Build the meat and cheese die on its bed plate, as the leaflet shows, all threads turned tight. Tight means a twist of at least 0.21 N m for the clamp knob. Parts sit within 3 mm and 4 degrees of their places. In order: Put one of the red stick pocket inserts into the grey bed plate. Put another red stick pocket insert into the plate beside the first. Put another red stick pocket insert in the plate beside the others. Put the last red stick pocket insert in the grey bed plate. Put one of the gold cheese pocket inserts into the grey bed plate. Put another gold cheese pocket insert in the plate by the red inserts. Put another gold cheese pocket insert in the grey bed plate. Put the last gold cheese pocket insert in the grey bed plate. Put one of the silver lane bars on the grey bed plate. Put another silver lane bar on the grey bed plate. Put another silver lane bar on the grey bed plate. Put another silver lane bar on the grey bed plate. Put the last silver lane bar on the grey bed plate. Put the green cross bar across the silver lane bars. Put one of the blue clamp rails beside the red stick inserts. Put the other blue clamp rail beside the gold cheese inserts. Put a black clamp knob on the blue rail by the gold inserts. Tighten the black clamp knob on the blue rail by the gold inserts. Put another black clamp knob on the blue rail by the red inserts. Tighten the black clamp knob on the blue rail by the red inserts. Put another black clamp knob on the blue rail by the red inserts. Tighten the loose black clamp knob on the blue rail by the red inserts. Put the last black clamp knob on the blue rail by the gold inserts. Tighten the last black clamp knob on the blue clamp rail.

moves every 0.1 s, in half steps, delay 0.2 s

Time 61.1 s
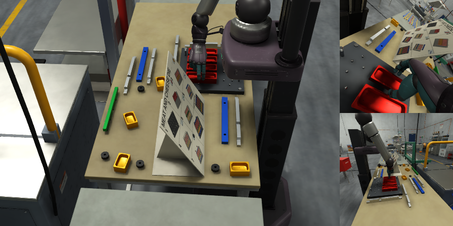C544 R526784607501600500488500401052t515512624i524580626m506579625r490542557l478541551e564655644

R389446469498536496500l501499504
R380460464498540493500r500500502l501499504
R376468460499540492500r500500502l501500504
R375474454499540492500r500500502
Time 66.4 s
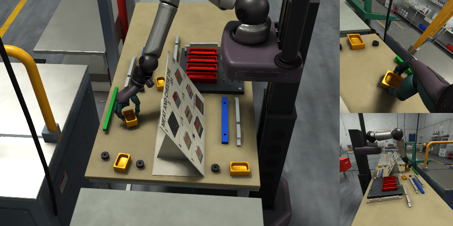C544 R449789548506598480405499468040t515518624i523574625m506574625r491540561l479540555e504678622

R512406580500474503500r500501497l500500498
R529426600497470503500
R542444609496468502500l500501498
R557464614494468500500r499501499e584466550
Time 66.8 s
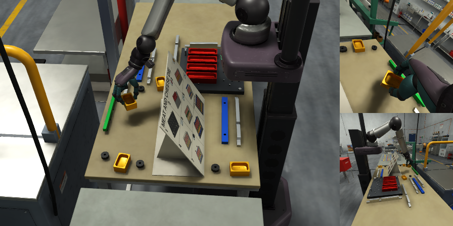C544 R449773558507598481410498457040t515518624i523574625m506574625r491541558l479540553e508658623

R567474612493470499500e581480547
R580484605493472499500e584484544
R591488596493476499500r500501499l500501499
R600492586496478499500
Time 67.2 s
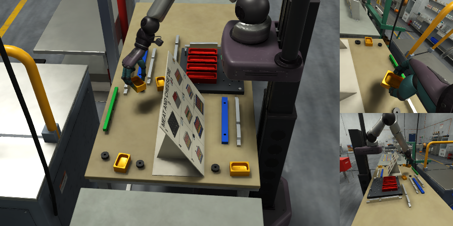C544 R459767577510597480419496441040t515518624i523574625m506574625r490542557l479541551e522651631

R608496574497482497500
R616500562497486497500
R621502553497490497500
R625504546498492496500
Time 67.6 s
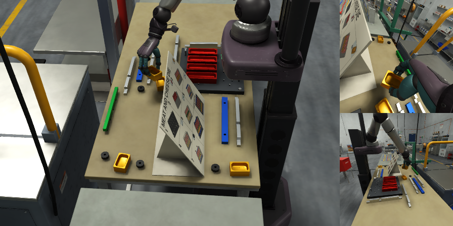C544 R476766592513597479427495432040t515518624i523574625m506574625r490542556l478542551e537649638

R626506544500492497500
R625508543501492496500
R618506545503494497500
R584506556510494498500
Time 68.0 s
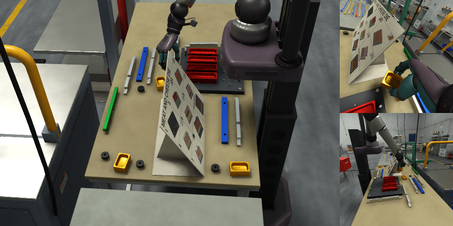C544 R497767601516596478431495428040t515518624i523574625m506574625r490542556l478542551e552647641

R545504561514494499500
R519500554513496501500
R515494537506498502500
R513494519
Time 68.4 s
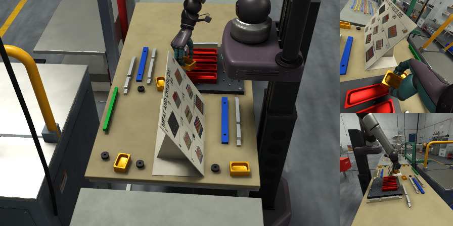C544 R510768610517597484433499426040t515518624i523574625m506574625r490542556l478542551e563644641

hold
hold
hold
hold
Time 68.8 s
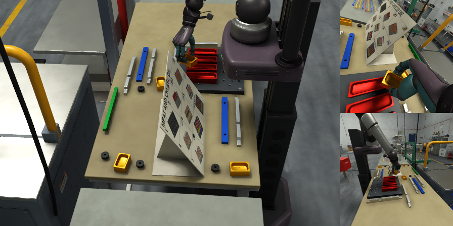C544 R512768614516598485433500425040t515518624i523574625m506574625r490542556l478542551e565643640

Rt501529492i499485497r500501500
R501498496
hold
hold
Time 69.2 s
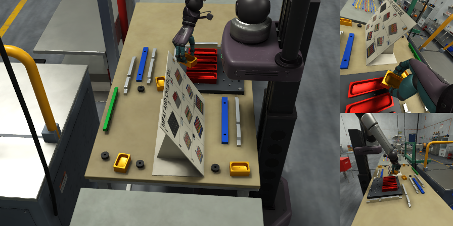C544 R512768614516598485433500425040t514518624i523573625m506574625r490543556l478542551e565643640

R500498497
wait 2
R521500494500494500500
R545502489500484500500t504529493
R578506481500472500500
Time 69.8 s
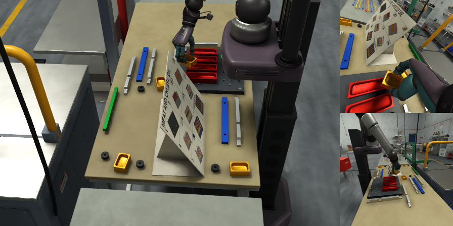C544 R512768614516598485434500425040t513519624i524573626m506574625r490543556l478542551e565643640

R601508477500462500500
R616508471498456499500e521488494
R621508471498452499500e517486493
R624510471498452499500e514488493
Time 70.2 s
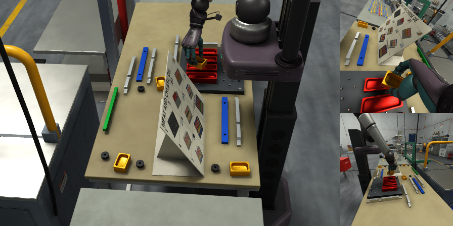C544 R525769611518598488447500415040t514518624i524573626m506574625r490543556l478542551e568643640

R623512472498452499500
R609520473498458499500
R592530477498464499500
R563544483500476500500
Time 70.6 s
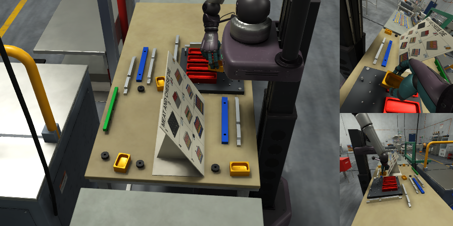C544 R546771607521598493472499404040t514518624i524573626m506574625r490543556l478542551e572641639

R538554491500484500500
R517556496
R505550497
R500532497
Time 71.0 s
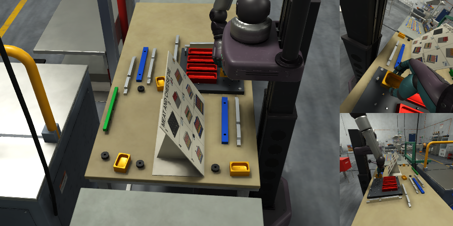C544 R556779604522598496486499401040t514518624i524573626m506574625r490543556l478542551e572645641

R500514497501500498500
hold
hold
hold
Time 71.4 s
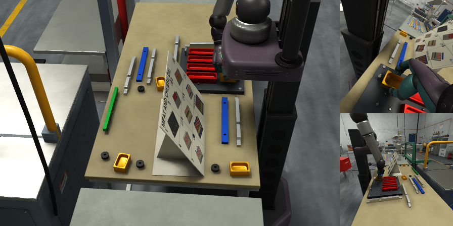C544 R557784604522597496487499401040t514518624i524573626m506574625r490543556l478542551e570652643

R501500498t504529492
R500504500502498501500
R502508501502496501500
R500510500
R500510500
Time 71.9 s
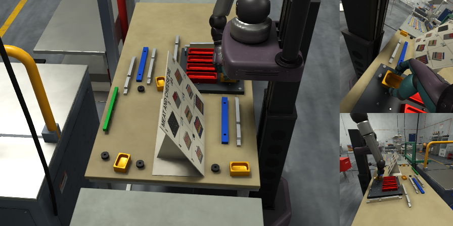C544 R557785604522597497488499401040t514518624i524573626m506574625r490543556l478542551e570652643

R498510499
R501510498
R500510497
R500508497
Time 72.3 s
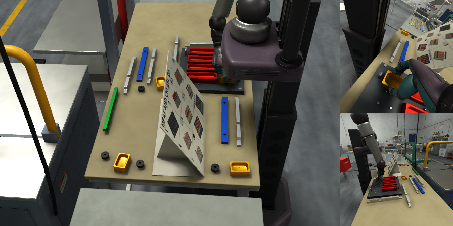C544 R557787605522598497489499401040t514518624i524573626m506574625r490543556l478542551e569654644

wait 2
R501502498t503522495i499489498m500490497
Rt501508499i500496499m500496499
Rt500499500i500501500m500501500
Rt500497500i500503500m500503500
Rt500497500i500503500m500503500
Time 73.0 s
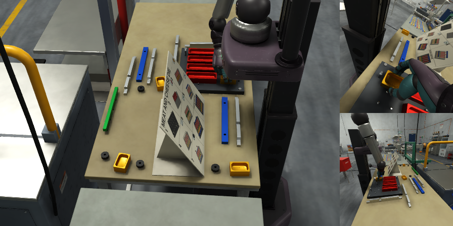C544 R557788605522598497489499401042t515518624i524574626m506574625r490543556l478542551e569655644

hold
R498496499r500499501l500500501
R498476499t501500500r500498503l500498504
R494454498t500498500i500504500m500503500l500499503
